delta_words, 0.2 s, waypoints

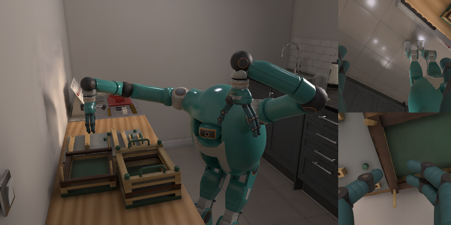R -404 543 1427, -1 100 0, 6 0 -100, 33, tips 0 -26 145, 12 25 147, -12 24 147. L 237 383 998, 0 100 0, -73 0 68, 126, tips 0 75 145, 12 -74 147, -12 -74 147. Base. Camera 1552, -1 31 95, 100 2 0

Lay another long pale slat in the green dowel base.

R right 4 down 1 away 28 cw 7 close 1t500500500i500499500m500500500 L up 1 tipaway 0 B500500500
